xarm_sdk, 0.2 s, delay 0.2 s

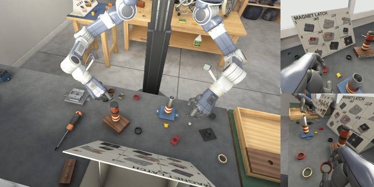R 432 -269 72, -29 42 -86, 82 58 0, 18, tips 17 23 107, 17 69 108, 6 45 63, -10 42 56, -22 42 51. L 544 100 134, -18 -48 -86, -94 34 0, 26, tips 17 -18 106, 16 -75 108, 6 -43 74, -10 -40 66, -21 -39 60. Base. Camera 953 -118 703, -65 1 -76, -4 100 5
right.set_servo_cartesian([432.2, -269.3, 71.8, 179.8, -30.6, 125.2])
right.set_gripper_position(162)
right.move_thumb(17.2, 23.4, 106.8)
right.move_index(17.3, 68.6, 107.9)
right.move_middle(6.2, 44.7, 63.1)
right.move_ring(-10.0, 41.9, 56.1)
right.move_little(-21.7, 41.7, 50.7)
left.set_servo_cartesian([543.6, 100.2, 133.7, 179.8, -31.1, -109.7])
left.set_gripper_position(227)
left.move_thumb(16.7, -18.5, 106.3)
left.move_index(16.2, -74.8, 108.1)
left.move_middle(6.2, -43.3, 73.9)
left.move_ring(-9.6, -40.4, 66.0)
left.move_little(-21.4, -38.8, 59.7)
base.move(0.0, 0.0, 0.0)

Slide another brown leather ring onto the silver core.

right.set_servo_cartesian([430.5, -178.7, 105.6, 180.0, -31.0, 125.3])
right.set_gripper_position(29)
right.move_thumb(17.2, 28.2, 104.8)
right.move_index(18.1, 63.2, 106.1)
right.move_middle(6.2, 44.2, 63.4)
right.move_ring(-10.1, 42.1, 55.9)
right.move_little(-21.3, 41.3, 51.5)
left.set_servo_cartesian([544.3, 100.5, 132.8, 179.7, -31.1, -109.7])
left.set_gripper_position(223)
left.move_thumb(16.7, -18.4, 106.3)
left.move_index(16.0, -74.9, 108.0)
left.move_middle(6.2, -43.4, 73.5)
left.move_ring(-9.6, -40.8, 65.4)
left.move_little(-21.2, -38.8, 59.8)
